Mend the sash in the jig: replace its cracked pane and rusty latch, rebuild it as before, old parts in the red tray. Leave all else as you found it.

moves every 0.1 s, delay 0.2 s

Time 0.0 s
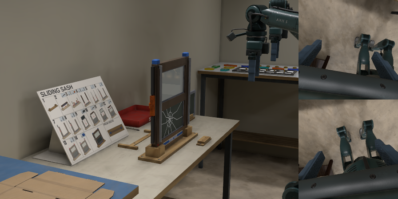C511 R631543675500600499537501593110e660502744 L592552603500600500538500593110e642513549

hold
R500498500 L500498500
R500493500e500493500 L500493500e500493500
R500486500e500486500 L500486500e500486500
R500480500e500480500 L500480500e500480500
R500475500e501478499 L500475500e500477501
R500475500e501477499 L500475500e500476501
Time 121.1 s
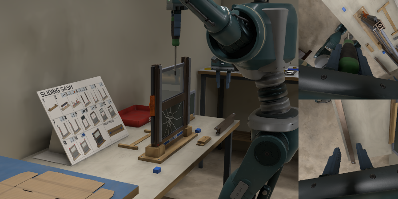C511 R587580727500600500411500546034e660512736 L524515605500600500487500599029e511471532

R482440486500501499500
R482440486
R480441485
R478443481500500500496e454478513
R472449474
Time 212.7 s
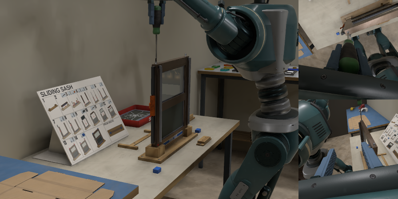C511 R575513710455521413411500546056e666524731 L508507627500600501593500538029e503469554

L500503500499561499500e491513504
L500503500499561499500e496506502
L499503500499562499500e497504501
L500503500500562499500e499502500
L500503500500562499500e499502499
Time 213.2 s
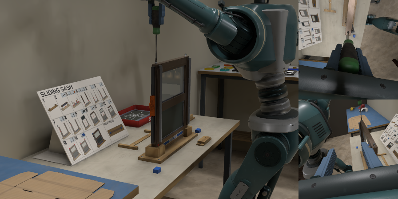C511 R575513710455521413411500546056e666524731 L508507627500600500576500435029e499474556

L500503500500562499500e499502500
L500503500500562499500e500500500
L500503500500562499500e499502500
L500503500500561500500e500500500
L500503501500557499500e498503501
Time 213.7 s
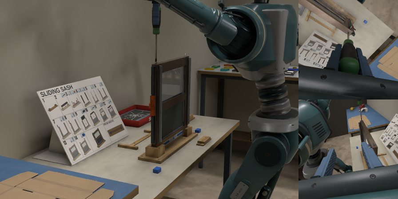C511 R575513710455521413411500546056e666524731 L508507627500600500477500403029e499475556

L500503501500537499500
L500503501500516499500
L500503500
hold
L500502500
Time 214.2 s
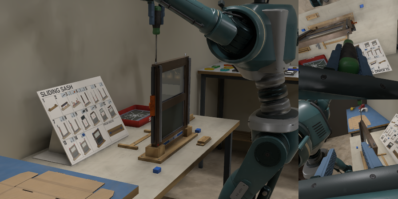C511 R575513710455521413411500546056e666524731 L508507627500600500416500445029e498475557

L500497501
L500492500500496500500
L500491500500476500500
L499495499500454500500e509487495
L499499499500443501500e511484493
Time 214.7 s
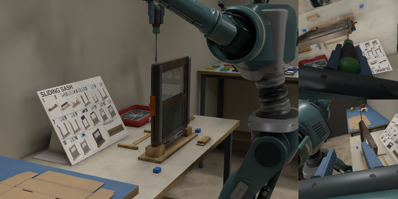C511 R575513710455521413411500546056e666524731 L507505627500600500417500444029e499475557

L500499499500440501500
L500499499500439501500e511486494
L500500499500439501500
L500499499501440501500e513485495
L501500499501440500500
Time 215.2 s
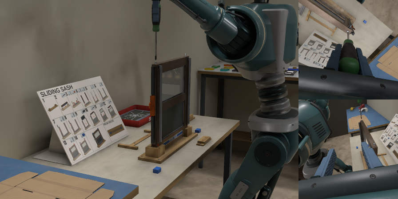C511 R575513710455521413411500546056e666524731 L507504627500600500488500401029e504468555

L501499500500440500500e515485497
L500500500500440500500
L500499500500439501500e516484498
L501499500500439501500
L501499500501439500500
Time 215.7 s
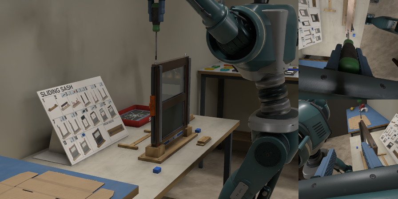C511 R575513710455521413411500546056e666524731 L508504627500600500582500443029e511461553

L500500501501440500500e502499499
L500500500500440500500e498502501
L500500500500439500500e500500501
L500500501500439500500e501499501
L500500501500440500500e500500501
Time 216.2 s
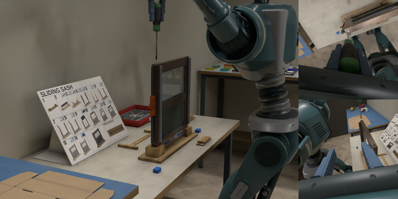C511 R575513710455521413411500546056e666524731 L508504627500600500582500557029e514457553

L500500501500440500500e498501500
L500500500500439501500e500500500
L500502500500439501500e500500500
L499504500501443500500
L499507500501464500500e508493500
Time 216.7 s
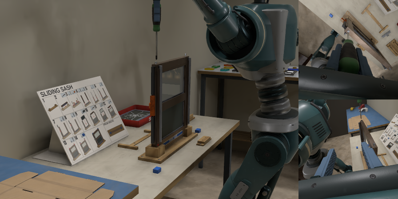C511 R575513710455521413411500546056e666524731 L508504627500600500487500599029e515457553

L500508500500490500500
L501506500500522500500
L501502500500546500500
L500502500500559499500e484515500
L500502500499561499500
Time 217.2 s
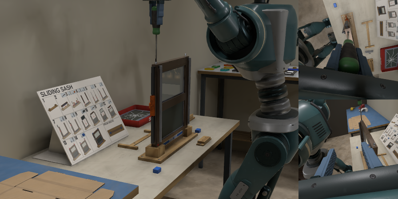C511 R575513710455521413411500546056e666524731 L508507627500600500449500586029e515456553

L501502500499562499500
L501502500500562499500e485517501
L500502499500561499500
L500503499500561499500e487515502
L500503499499562499500
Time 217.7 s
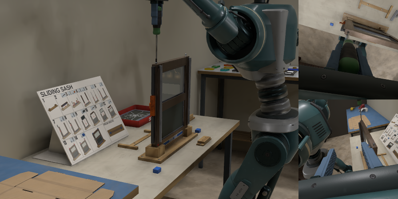C511 R575513710455521413411500546056e666524731 L508507627500600500550500586029e507464553

L500503499499562499500
L500503499499562499500e489515504
L499503499499561499500
L499503499499561499500
L499503499499562499500e495508503
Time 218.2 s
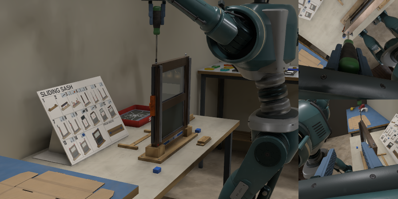C511 R575513710455521413411500546056e666524731 L508507627500600501600500495029e501471555

L499503500499562499500e498503502
L499503500499562500500e500500501
L499503500499562500500e499502501
L499503499499561499500e500501500
L499503500499561499500e500500500
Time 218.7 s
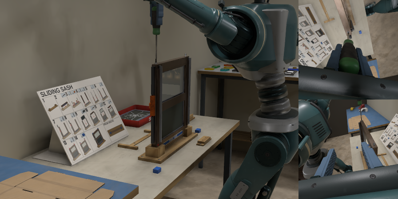C511 R575513710455521413411500546056e666524731 L508507627500600501541501409029e499475556

L499503500499562500500e499501500
L500503500500562500500e498502501
L500503500500558500500e499502500
L499503500500537499500
L499502500500515499500
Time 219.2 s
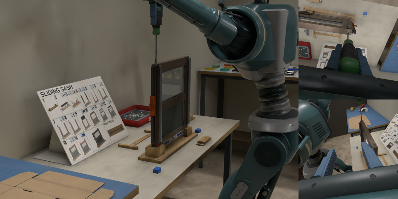C511 R575513710455521413411500546056e666524731 L508507627500600500438500422029e499475556

hold
L500502500500501500500
hold
L500497500
L500492500500496500500
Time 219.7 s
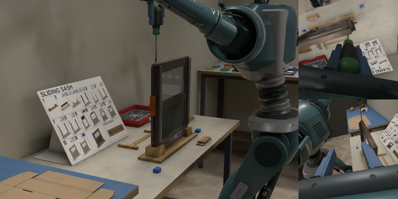C511 R575513710455521413411500546056e666524731 L507507627500600500416500446029e498476556

L499491500500476500500e506490498
L500495499500454500500e509486495
L500498499500442501500e510486494
L500500499500440501500e511486494
L500500499500440501500
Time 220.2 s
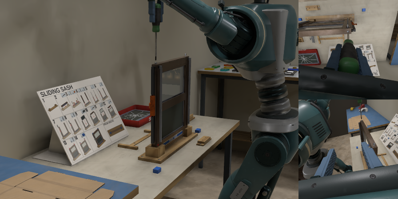C511 R575513710455521413411500546056e666524731 L507505627501600500438500421029e501472556

L500499499500440500500e512486495
L500499499500440500500
L500499500501439500500e513485496
L501500500500439501500
L501500499500440501500e516484498
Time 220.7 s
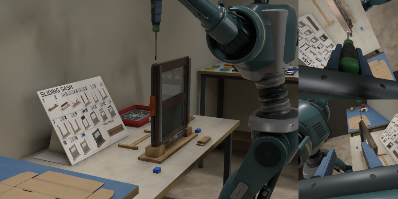C511 R575513710455521413411500546056e666524731 L507504627501600500541500409029e506465553

L501500500500440500500
L500499500501439500500
L500499500500439500500
L501499500500440500500e504496500
L501500501500440501500e498502501
